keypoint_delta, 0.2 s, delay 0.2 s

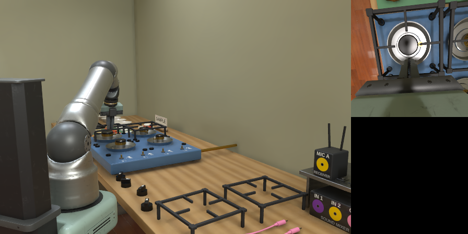R -326 330 1611, -10 98 19, 88 0 47, 5. Base. Camera 1307, 0 17 99, 100 1 0

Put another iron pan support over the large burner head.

R503511493498497517489497512 B500500500
